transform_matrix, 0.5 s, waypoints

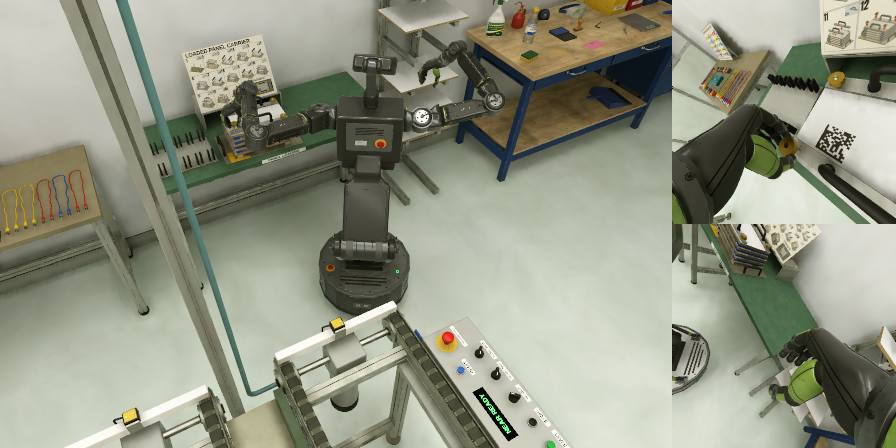R 337 -265 1172, 2 0 -100, 43 90 1, 46, tips 15 16 124, 21 78 125, 4 78 125, -13 78 122, -28 80 109. L 132 647 1051, 1 -1 -100, -2 -100 1, 22, tips 14 -27 124, 21 -65 125, 4 -62 125, -13 -58 121, -27 -60 109. Base. Camera -1790 -12 2442, 68 6 -73, 8 -100 -1
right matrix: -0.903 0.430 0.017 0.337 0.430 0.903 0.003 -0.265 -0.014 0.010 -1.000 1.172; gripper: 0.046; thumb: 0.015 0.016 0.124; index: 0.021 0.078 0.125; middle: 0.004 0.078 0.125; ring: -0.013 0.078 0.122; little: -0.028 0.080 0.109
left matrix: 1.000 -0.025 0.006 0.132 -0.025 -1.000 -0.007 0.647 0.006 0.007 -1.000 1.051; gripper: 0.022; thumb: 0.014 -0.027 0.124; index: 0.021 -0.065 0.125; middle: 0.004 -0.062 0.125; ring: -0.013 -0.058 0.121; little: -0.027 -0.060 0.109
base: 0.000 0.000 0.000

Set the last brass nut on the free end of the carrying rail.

right gripper: 0.047; thumb: 0.014 0.016 0.125; index: 0.021 0.077 0.125
left matrix: 1.000 -0.025 0.005 0.134 -0.025 -1.000 -0.007 0.648 0.005 0.006 -1.000 1.048; gripper: 0.007; thumb: 0.016 -0.038 0.122; index: 0.021 -0.057 0.123; middle: 0.004 -0.060 0.124
